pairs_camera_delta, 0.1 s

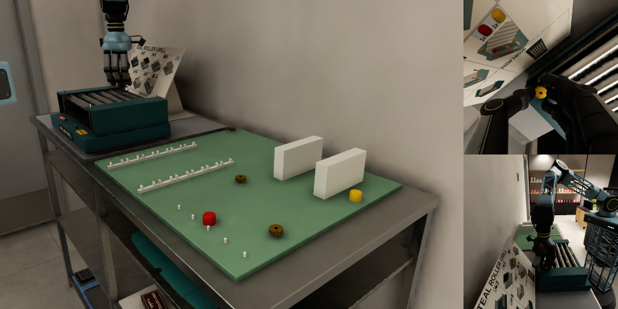R -421 -287 1372, 1 93 36, -3 36 -93, 19, tips 0 -22 175, 30 11 176, 0 21 178, -30 13 176. Base. Camera 384, 0 -93 -36

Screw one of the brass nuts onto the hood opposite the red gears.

position x=-1 y=-1 z=-1 rotation rx=+0.1 ry=+19.6 rz=+7.5 grip=-15 thumb thumb_x=+0 thumb_y=+7 thumb_z=-2 index index_x=+0 index_y=-1 index_z=+0 middle middle_x=+0 middle_y=-7 middle_z=-2 ring ring_x=+0 ring_y=+0 ring_z=+0 | base forward=+0 left=+0 turn_left=+0.0
